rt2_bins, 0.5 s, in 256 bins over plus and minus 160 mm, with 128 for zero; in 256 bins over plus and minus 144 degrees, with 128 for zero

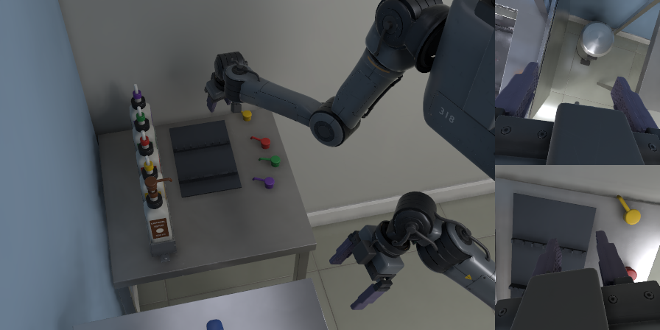R 170 -740 900, -1 -32 -95, -100 6 0, 46. L 350 -3 1124, 47 -15 -87, -30 -96 0, 94. Base. Camera 864 371 2243, -36 -51 -78, -81 58 0

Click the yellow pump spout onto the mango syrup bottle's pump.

0 54 134 72 129 128 127 131 128 128 128 128 128 128 0 128 128 128
